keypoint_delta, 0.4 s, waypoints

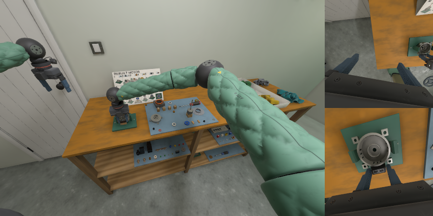R -268 538 526, 0 100 0, 97 0 24, 42. L -597 313 554, 0 100 0, 100 0 -7, 110. Camera 1461, 0 63 78, 100 -1 0

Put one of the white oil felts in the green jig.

R500483500500501499500501499 L500500500500499499500500500
